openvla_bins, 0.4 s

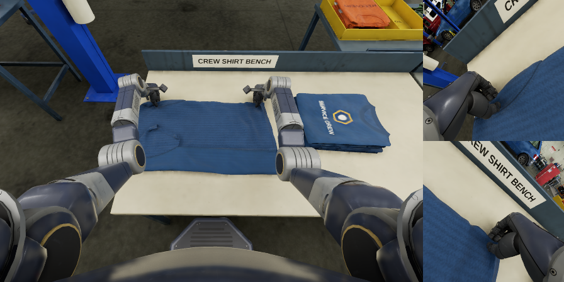R 216 -182 875, 0 52 85, -4 -85 52, 7, tips 15 36 124, 21 57 126, 4 58 125, -13 59 121, -28 59 109. L -265 -186 875, 0 53 85, -3 85 -53, 8, tips 15 -34 124, 21 -55 126, 4 -58 126, -12 -60 121, -28 -59 109. Base. Head 0 60. Camera 685, 0 -50 -87

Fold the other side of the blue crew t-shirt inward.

128 131 126 128 128 128 0 127 132 128 128 122 127 128 124 128 128 123 128 128 123 128 127 131 126 128 128 128 0 128 125 128 128 133 127 128 133 127 128 132 128 128 133 128 128 128 128 128 128
